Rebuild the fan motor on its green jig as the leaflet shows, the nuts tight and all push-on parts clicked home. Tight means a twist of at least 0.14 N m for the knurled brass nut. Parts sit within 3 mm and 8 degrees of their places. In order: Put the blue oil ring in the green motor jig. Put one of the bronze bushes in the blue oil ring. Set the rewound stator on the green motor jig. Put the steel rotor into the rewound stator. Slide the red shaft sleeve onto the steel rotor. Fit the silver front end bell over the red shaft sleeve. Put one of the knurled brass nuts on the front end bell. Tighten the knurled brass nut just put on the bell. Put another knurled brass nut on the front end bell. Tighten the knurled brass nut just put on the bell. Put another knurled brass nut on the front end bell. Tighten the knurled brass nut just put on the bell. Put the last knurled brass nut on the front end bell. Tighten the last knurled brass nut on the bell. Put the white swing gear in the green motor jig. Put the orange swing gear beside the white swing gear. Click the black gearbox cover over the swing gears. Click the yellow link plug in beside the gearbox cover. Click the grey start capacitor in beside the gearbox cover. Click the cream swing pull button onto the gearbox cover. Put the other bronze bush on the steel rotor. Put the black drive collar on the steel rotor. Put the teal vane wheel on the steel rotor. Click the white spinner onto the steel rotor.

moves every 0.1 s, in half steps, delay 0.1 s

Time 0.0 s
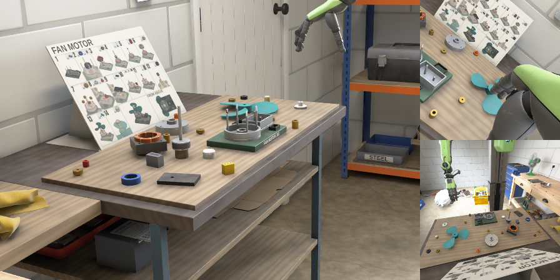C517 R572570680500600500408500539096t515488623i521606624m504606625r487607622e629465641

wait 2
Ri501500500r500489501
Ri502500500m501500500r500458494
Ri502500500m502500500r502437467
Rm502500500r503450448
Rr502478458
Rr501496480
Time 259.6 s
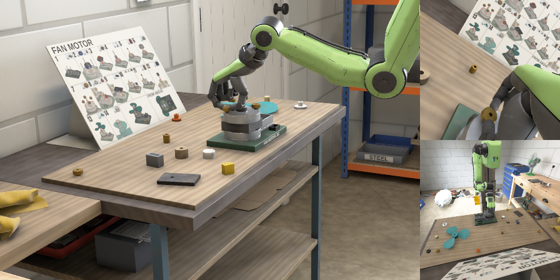C517 R508600635500600500417500556008t519531607i518563609m506544570r490542562e597575607

Rt501497500i500504500
Rt498498500i502503500
Rt493499500i507501500
Rt488501500i511498500
Rt488503500i511496500
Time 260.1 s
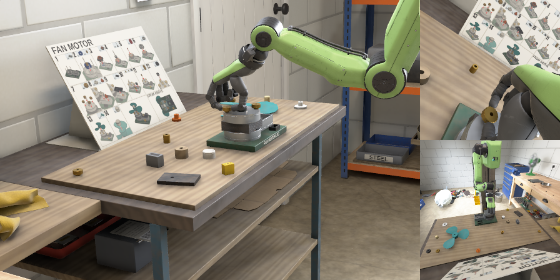C517 R508600635500600500417500556012t513528607i525566609m506544570r490542562e597575607

Rt492504500i505495500
Rt496506499i500494499
Rt501507499i497492498
R502504502t503507499i496493498
Rt503504499
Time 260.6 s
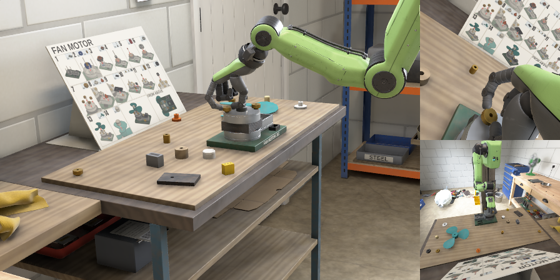C517 R508600635500600500417500556002t509534606i529559609m506544570r490542562e597575607

Rt504503499i496495498
Ri495496497
Rt506502499i494496497
Rt507502498i494496497
Rt507503498i494495497
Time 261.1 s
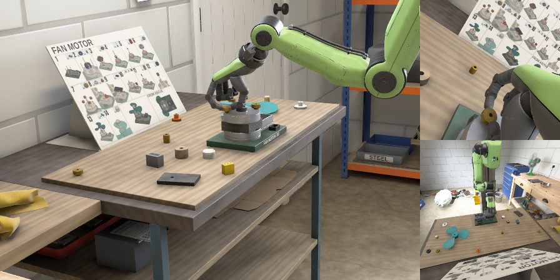C517 R508600635500600500417500556005t512533607i524562610m506544570r490542562e597575607

Rt507503498i495494497
Rt506503498i496494497
hold
Rt502498499i499501499
Rt501497500i499504500
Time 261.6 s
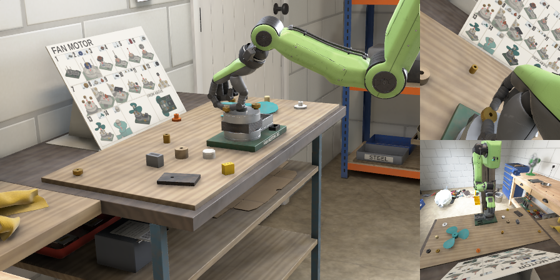C517 R508600635500600500417500556008t519531606i518563609m506544570r490542562e597575607

Rt499497500i500504500
Rt495498500i505502500
Rt490500500i510499500
Rt487502500i512496499
Rt490504500i508495499
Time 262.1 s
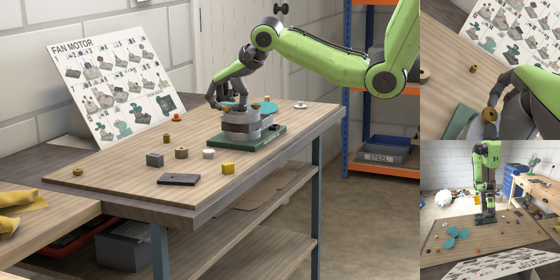C517 R508600635500600500417500556011t512529606i527565609m506544570r490542562e597575607

Rt494505500i502494500
Rt500506499i498493499
Rt503507499i496492498
Rt503505500i496494498
Ri496495498
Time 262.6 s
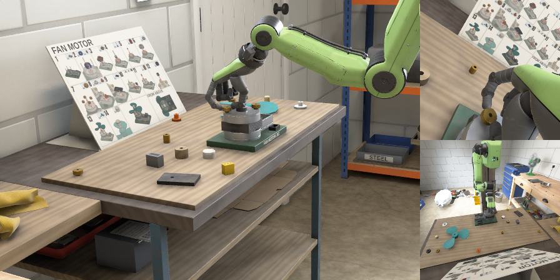C517 R508600635500600500417500556003t508534606i530560609m506544570r490542562e597575607

Rt504503499i495496498
R500506500t506502498i495496497
Rt507502498i494496497
Rt507503498i494496497
Rt507503498i494495497
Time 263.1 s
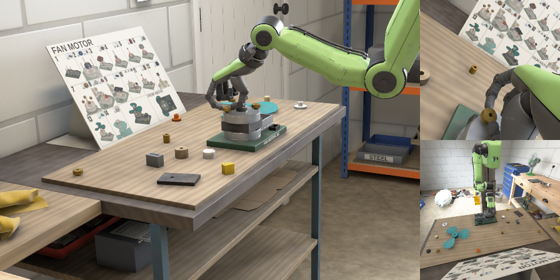C517 R508600635500600500417500556005t512533607i525563609m506544570r490542562e597575607

Rt506503498i495494497
Rt505504498
Rt502503498
Rt502501499i500499499
Rt502497500i500503500
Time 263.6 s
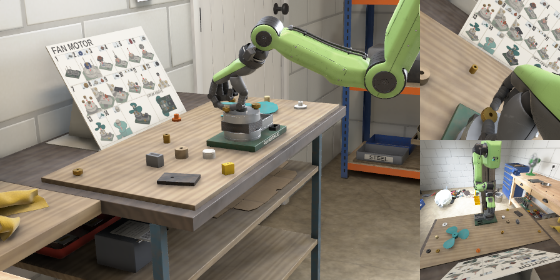C517 R508600635500600500417500556007t518531606i518563608m506544570r490542562e597575607

Ri500504500
Rt501497500
Rt499499500
Ri501500500
Ri501500500
Rt500499500i499500500m500500501
Rt498498500i499501499m500499504r500499503
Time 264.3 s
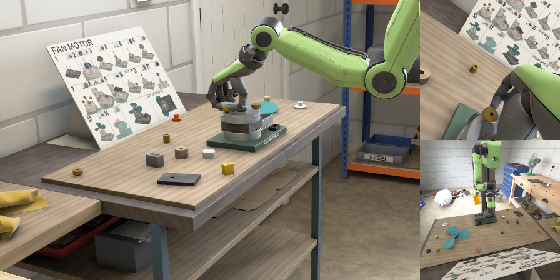C517 R508600635500600500417500556012t519528606i518567608m506544570r490542562e597575607

Rm500499504r500499504
Rt499501500i500499499
R498498498500498500500i500499500
R497498493500496500500
hold
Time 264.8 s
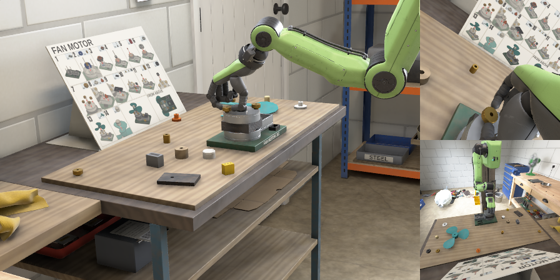C517 R508600634500600500417500555012t518528606i517567608m506543574r490541566e597575607

hold
hold
R500500500500500500500
hold
hold
R500502500
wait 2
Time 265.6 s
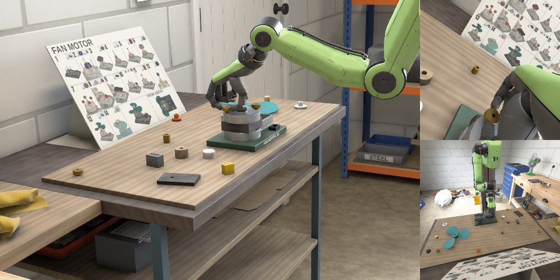C517 R508600634500600500416500555012t518528606i517567608m506543574r490541566e597575606

hold
Rt500504500i501495500
hold
Ri501495500
Rt500498499i500499499
Rt500501499i500497498m500500499r500500499
Rt500504498i500495497m500500497r500500497
hold
Rt500504498i501494498m500500497r500500497
